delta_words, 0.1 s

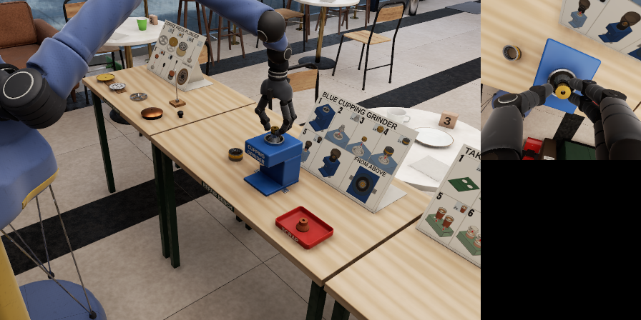R 131 680 1287, 1 100 -1, 83 -1 -56, 28, tips 0 -26 176, 15 25 178, -15 24 178. Base. Camera 1683, 1 53 84, 100 -2 0

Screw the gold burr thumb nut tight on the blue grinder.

R near 2 ccw 25 tipleft 1 open 1t500500500i500500500m500500500 B500500500
